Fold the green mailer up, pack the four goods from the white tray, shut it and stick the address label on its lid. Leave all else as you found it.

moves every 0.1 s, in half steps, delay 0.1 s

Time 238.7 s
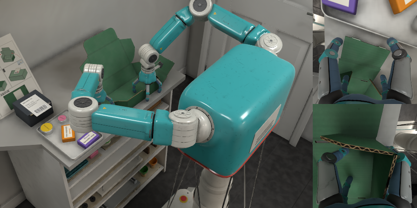C544 R499784567497600501505501400097t500446623i557500623m500556623r445500623e554689590 L446778526499600502405500468126t500570623i570500623m500428623r430500623e449709455

L503500523496536499500
L519498533498518500500
L533498542500506500500
L540498548
L542498549
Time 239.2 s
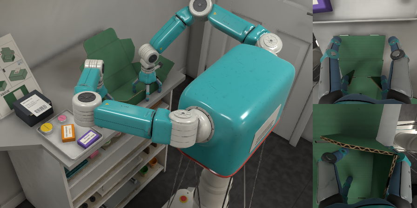C544 R499784567497600501505501400097t500446623i557500623m500556623r445500623e554689590 L448778533500600500400500495126t500573623i573500623m500427623r427500623e452710463

L543498547
L543498545
L541498544r497500498
L514498518m500497499r496500498
L476498478r496500498
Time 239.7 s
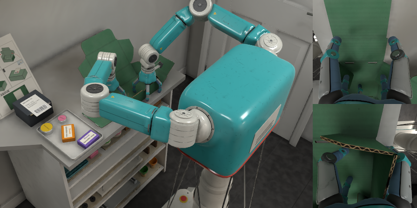C544 R499784567497600501505501400097t500446623i557500623m500556623r445500623e554689590 L460778546500600500400500495126t500573623i573500623m500429624r430500624e457711475

L452500450m500497499r496500498
L447500445r497500499
L462498461m500499500r499500500
L481498483m500501500r501500501
Lr502500501
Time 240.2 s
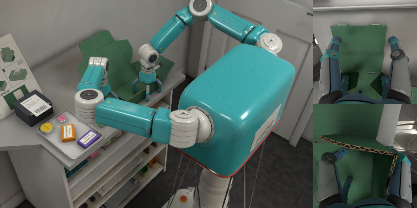C544 R499784567497600501505501400097t500446623i557500623m500556623r445500623e554689590 L450778535500600501400500495126t500573623i573500623m500426623r425500622e452710464

hold
hold
hold
hold
L500498500
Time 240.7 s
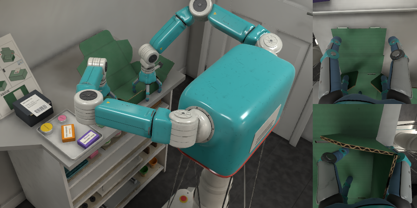C544 R499784567497600501505501400097t500446623i557500623m500556623r445500623e554689590 L450778535500600500400500495126t500573623i573500623m500428623r427500623e452710465

hold
hold
L499494506500502498500t500499500i499500500m500501500r501500500
L497474530507512489500t500491500i491500500m500510500r510500500
L497452557515524481500t500488500i488500500m500512500r512500500
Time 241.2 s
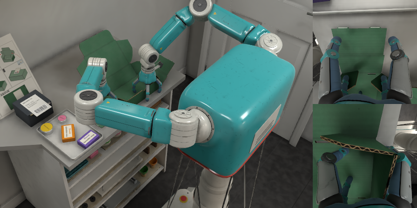C544 R499784567497600501505501400097t500446623i557500623m500556623r445500623e554689590 L450777535501600501400501496126t500573623i573500623m500428623r427500623e452710465

L497442569517528479500t500489500i489500500m500511500r511500500
L498448565515526481500t500492500i489500500m500511500r510500500
L502480548511518486500t500494500i489500500m500511500r511500500
L506512528506510491500t500495500i489500500m500511500r511500500
L507534514503504497500t500495500i489500500m500511500r511500500
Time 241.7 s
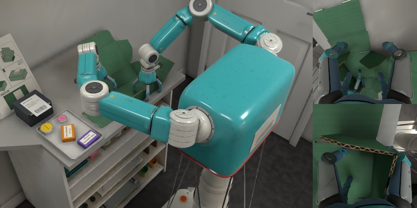C544 R499784567497600501505501400097t500446623i557500623m500556623r445500623e554689590 L450766551519598511403516518099t500557624i556500624m500445623r445500624e456710475

L508540508t500493500i489500500m500511500r511500500
L509546506t500492500i489500500m500512500r511500500
L507542506t500498500i495500500m500505500r505500500
L503524505t500498500i495500500m500505500r505500500
L502508502t500498500i495500500m500505500r506500500
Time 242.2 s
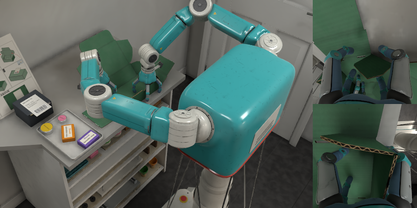C544 R499784567497600501505501400097t500446623i557500623m500556623r445500623e554689590 L453778553520597512404518520075t500549624i541500623m500460623r460500624e459716478

Lt500496500i495500500m500505500
Lt500496500i494500500m500506500r506500500
Lt500496500i494500500m500506500r506500500
Lt500495500i494500500m500506500r506500500
Lt500495500i494500500m500506500r506500500
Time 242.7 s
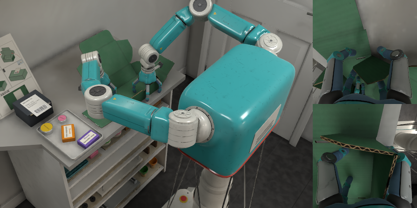C544 R499784567497600501505501400097t500446623i557500623m500556623r445500623e554689590 L453779554520597512404517520064t500544624i534500624m500467623r467500624e459717478

Lt500495500i494500500m500506500r506500500
Lt500495500i494500500m500506500r506500500
Lt500494500i494500500m500506500r506500500
Lt500494500i494500500m500506500r506500500
Lt500494500i494500500m500506500r506500500
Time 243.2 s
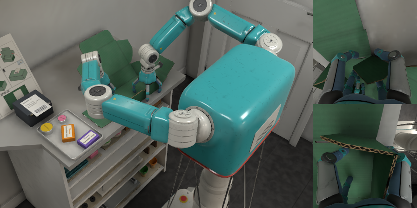C544 R499784567497600501505501400097t500446623i557500623m500556623r445500623e554689590 L453779554520597512404517520046t500536624i525500624m500476624r476500624e459717478

Lt500494499i494500499m500506499r506500499
Lt500494499i494500499m500506499r507500499
Lt500494500i494500500m500506500r506500500
Li495500500m500505500r505500500
Lt500496500i495500500m500505500r505500500
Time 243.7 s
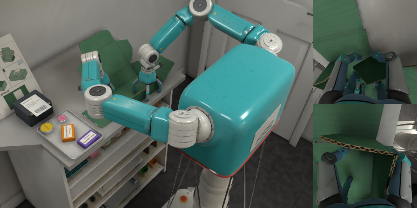C544 R499784567497600501505501400097t500446623i557500623m500556623r445500623e554689590 L453779554520597512404517520029t500527623i517500623m500484623r484500623e459717478

Lt500495500i494500500m500506500r506500500
Lt500495500i495500500m500505500r506500500
Lt500495500i495500500m500505500r506500500
Lt500495500i494500500m500506500r506500500
Lt500495500i499500499m500506499r502500499
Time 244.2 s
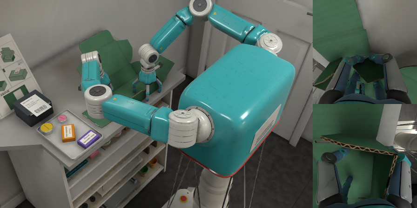C544 R499784567497600501505501400097t500446623i557500623m500556623r445500623e554689590 L453779554520597512404517520017t500521623i511500624m500490624r490500624e459717478

Lt500495500m500501499
Lt500495500
Lt500494500i499500499
Lt500494499
Lt500494500
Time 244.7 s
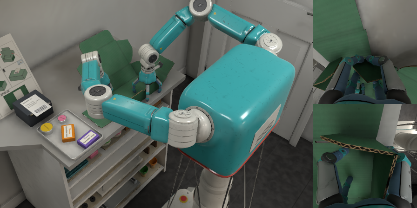C544 R499784567497600501505501400097t500446623i557500623m500556623r445500623e554689590 L453779554520597512404517520009t500513623i511500623m500491624r491500624e459717478

Lt500495497i491500496m500509495r509500495
Lt500484489i475500483m500526482r526500482
Lt500475479i464500468m500537466r537500466
Lt500473478i463500464m500538462r538500461
Li465500465
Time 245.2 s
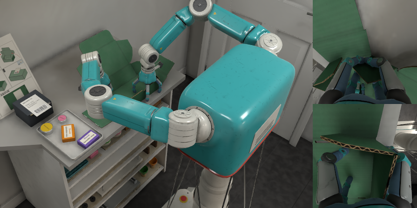C544 R499784567497600501505501400097t500446623i557500623m500556623r445500623e554689590 L453779554520597512404517520001t500508622i508500622m500493622r494500622e459717478

Lt500475480i465500466m500536463
L498496500502500502500r537500463
L501498496508496512500r537500462
L508500494514494522500
L510502492517492526500
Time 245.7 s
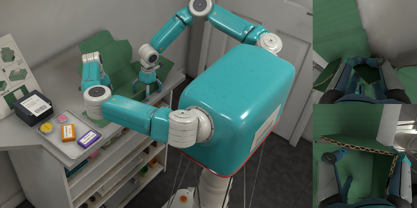C544 R499784567497600501505501400097t500446623i557500623m500556623r445500623e554689590 L453779554516597515403513519000t500508621i507500622m500494622r494500622e457716475

L510504492519492527500
L510504492519492527500
L512504492519492527500e489482477
L512504492517492526500e492490480
L510504494517492524500e495498487
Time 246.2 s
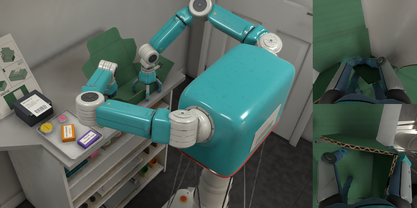C544 R499784567497600501505501400097t500445623i557500623m500556623r446500623e554689590 L456781552488594533402483511000t500508621i507500621m500494622r494500622e452713465

L510504494521490525500
L511504496521490527500
L509504498521490527500
L509506498521490525500
L509506498518492519500
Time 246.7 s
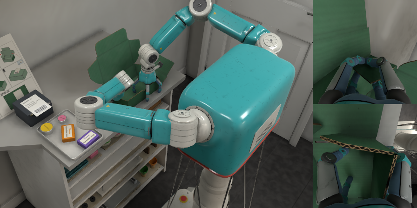C544 R499784567497600501505501400097t500445623i557500623m500556623r446500623e554689590 L458782551465582546408461499000t500508621i507500621m500494622r494500622e452716463

L506508499511494513500
L504510501506498508500
L502514500
Li466499466m499536463r537499461
L502514498i466499466m499536463r537499461
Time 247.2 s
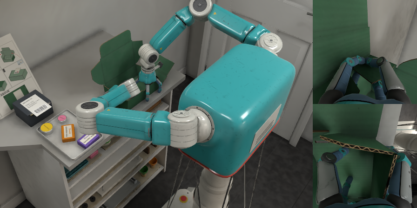C544 R499784567497600501505501400097t500445623i557500623m500556623r446500623e554689590 L458783551456574551412453492000t500508621i507500621m500494622r494500622e453721462

Li466499467m499536464r537499462
hold
Li466499467m499536464r537499462
R506512501 Lt499476480i466499466m499536463r537499461
R508492500m500501500r498500501 Li466499466m499536463r537499461
R511468496t500497501i502500500m500503500r496500501 Lt499476480i466499467m499536463r537499461
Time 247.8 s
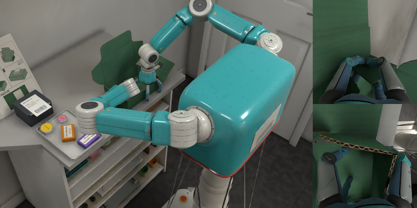C544 R499784567498600501505501400098t500445623i557500623m500556624r445500623e554689590 L458783551457574551412454492000t500508621i507500621m500494622r494500622e453721462

R508442492t500496500i503500500m500504500r496500500 Li466499467m499536463r537499461
R506428491t500496500 Lt499476481i466498467m499536464r537499461
R505412495 Lt499476481i466498467m499536464r537499461
R503400503498500500500t500501500i499500500m500499500r501500500 Lt499476481i466498467m499536464r537499461
R511410523495500505500r502500500 Lt499476481i466498467m499536463r537499461
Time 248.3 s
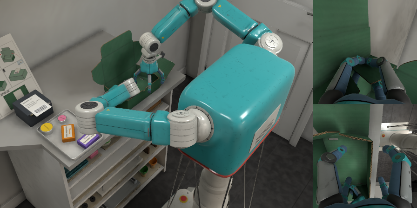C544 R501767566499600500505500400106t500441623i559500623m500559624r441500623e558679591 L458783551457574551412454492000t500507621i507500621m500494622r494500622e453720462

R522434546491498512500t500506500i497500500m500497500r504500500 Lt499476481i466498467m499536463r537498461
R535458573489498520500i496500500m500496500r505500500 Lt499476481i466498467m498536463r537498461
R543476592486498526500i496500500r505500500 Lt499476481i466498467m498536463r537498461
R545484600484498527500i496500500m500496500r505500500 Lt499476481i466498467m498536463r537498460
R545486600484498527500t500505500i492500500m500492500r505500500 Lt499476481i466498467m498536463r537498460
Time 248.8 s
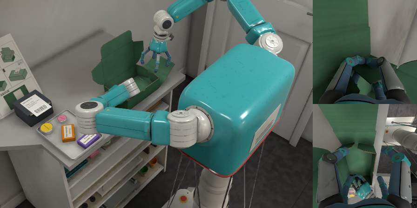C544 R509753584483598490507491401096t500446623i555500623m500555623r446500623e579672605 L458783551457574551412454492000t500507621i507500621m500494622r494500622e453720462

R545486600484498527500t500508500i496500500m500490500r505500500 Lt499476481i466498467m498536463r537498460
R546492596484498527500t500509500i492500500m500493500r505500500 Lt499476481i466498467m498536463r537498460
R545518582485498521500i495500500m500496500r505500500 Lt499476481i466498467m498536463r537498460
R545548564488498516500t500505500m500495500r505500500 Lt499477481i466498467m498536463r537498460
R541568552489498512500i495500500r505500500 Lt499477481i466498467m498536463r537498460
